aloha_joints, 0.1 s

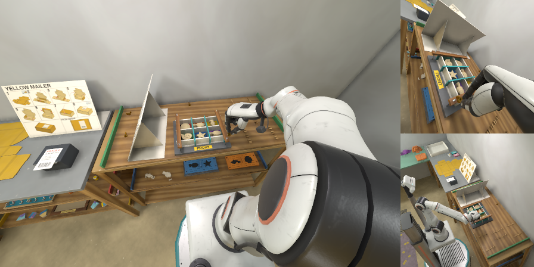R joints 37 -15 131 28 72 -120, 437 -85 139, 9 5 -100, 77 63 10, 0, tips 21 57 176, 23 75 178, 9 64 89, -14 60 80, -31 60 72. Torso joints 389. Base. Camera 16 144 652, 64 -10 -76, -16 -99 0
[0.642, -0.263, 2.290, 0.495, 1.255, -2.089, 0.00, 0.021, 0.057, 0.176, 0.023, 0.075, 0.178, 0.009, 0.064, 0.089, -0.014, 0.060, 0.080, -0.031, 0.060, 0.072, 0.389, 0.000, 0.000, 0.000]

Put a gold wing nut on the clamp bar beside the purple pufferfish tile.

[0.632, -0.259, 2.308, 0.505, 1.261, -2.108, 0.00, 0.023, 0.075, 0.170, 0.026, 0.057, 0.171, 0.009, 0.063, 0.089, -0.014, 0.060, 0.079, -0.030, 0.059, 0.073, 0.389, 0.000, 0.000, 0.000]
